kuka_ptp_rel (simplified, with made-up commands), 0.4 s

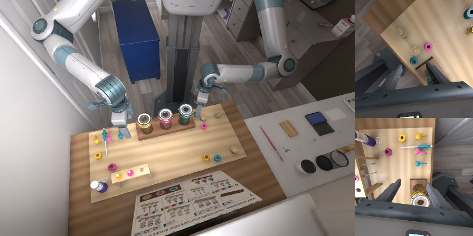R joints 55 46 -69 101 66 -89 136, 577 -284 988, 0 0 -100, -100 -9 0, 88. L joints 46 26 -80 115 50 -96 -22, 428 66 922, 0 0 -100, 96 -26 0, 82. Torso joints 929. Base. Camera 911 -105 1656, -49 6 -87, 2 100 5

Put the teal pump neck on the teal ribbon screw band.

L: PTP_REL {A1 -0.44, A2 -0.10, A3 -0.26, A4 -0.79, A5 -0.58, A6 0.70, A7 -0.40}
